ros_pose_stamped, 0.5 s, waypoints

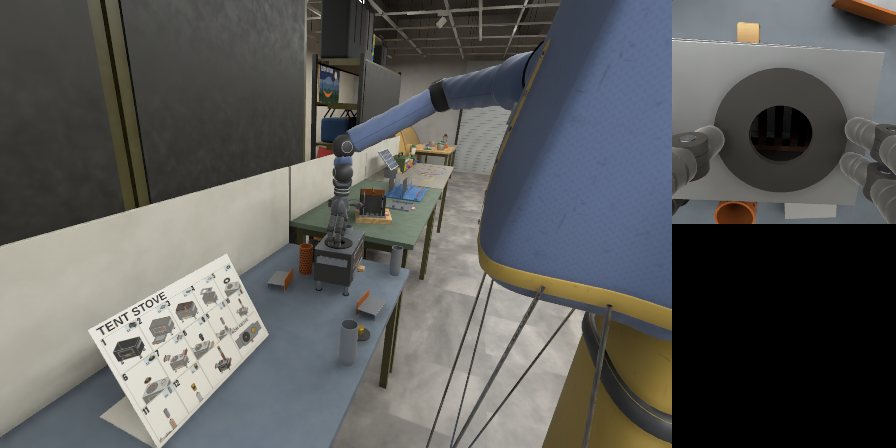R 681 -456 223, 1 1 -100, -16 99 1, 95, tips 0 -59 177, 15 58 178, -15 58 178. Base. Camera 182 664 721, 39 -85 -34, -90 -43 5
pose: {position: {x: 0.6814, y: -0.4562, z: 0.2234}, orientation: {x: -0.080, y: 0.997, z: 0.005, w: 0.005}}
gripper: {position: 0.0947}
thumb: {thumb_x: 0.0000, thumb_y: -0.0594, thumb_z: 0.1766}
index: {index_x: 0.0152, index_y: 0.0577, index_z: 0.1782}
middle: {middle_x: -0.0152, middle_y: 0.0580, middle_z: 0.1782}
base: {forward: 0.0000, left: 0.0000, turn_left: 0.000}

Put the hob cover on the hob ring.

pose: {position: {x: 0.6213, y: -0.3845, z: 0.2464}, orientation: {x: -0.079, y: 0.997, z: 0.009, w: 0.003}}
gripper: {position: 0.0942}
thumb: {thumb_x: 0.0000, thumb_y: -0.0591, thumb_z: 0.1766}
index: {index_x: 0.0152, index_y: 0.0581, index_z: 0.1781}
middle: {middle_x: -0.0152, middle_y: 0.0576, middle_z: 0.1782}
base: {forward: 0.0000, left: -0.0001, turn_left: 0.000}
